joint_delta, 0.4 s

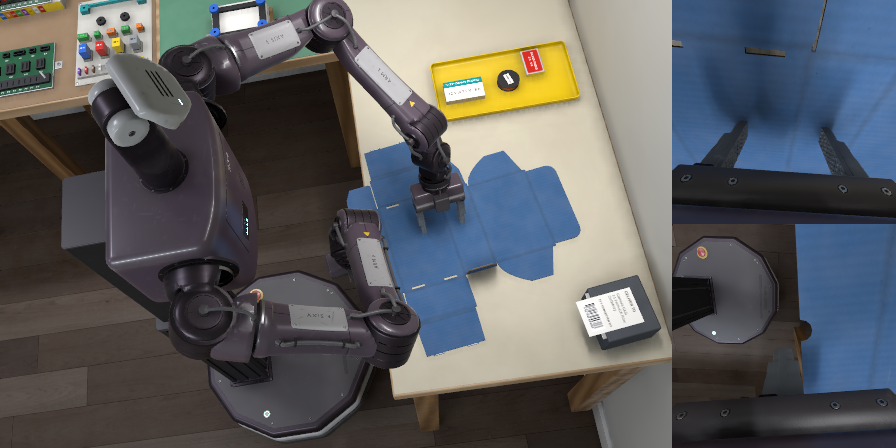R joints 69 10 -118 99 -61 -25 81, 288 -6 -2, 0 0 -100, 99 12 0, 0. L joints 73 30 -111 78 -40 4 54, 502 76 17, 4 -38 -93, 99 11 0, 80. Torso joints 871. Base. Camera 380 -557 1561, -7 40 -91, 98 -13 -14

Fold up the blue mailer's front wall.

R501501501494502505493501 L491491496484507500495500 T499 B500500500
